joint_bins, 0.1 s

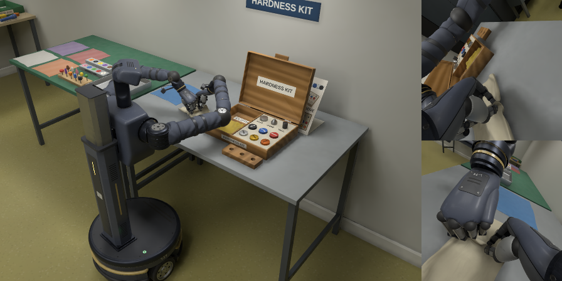R joints 91 22 -80 71 119 -77 -35, 548 -5 25, -21 1 -98, 4 100 0, 0, tips 16 36 125, 17 51 125, 6 45 63, -10 41 57, -22 41 52. L joints 101 35 -91 108 103 -53 -24, 478 -2 26, 21 -2 -98, 4 100 -1, 0, tips 15 -39 123, 16 -54 124, 7 -45 63, -11 -43 56, -22 -41 51. Torso joints 447. Base. Camera -859 -1468 1123, 60 59 -55, 69 -72 -1

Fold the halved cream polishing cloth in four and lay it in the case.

129 128 129 127 128 126 128 0 128 128 128 128 128 128 128 128 128 128 128 128 128 128 128 129 128 130 127 130 126 128 0 128 128 128 128 128 128 128 128 128 128 128 128 128 128 128 128 128 128 128
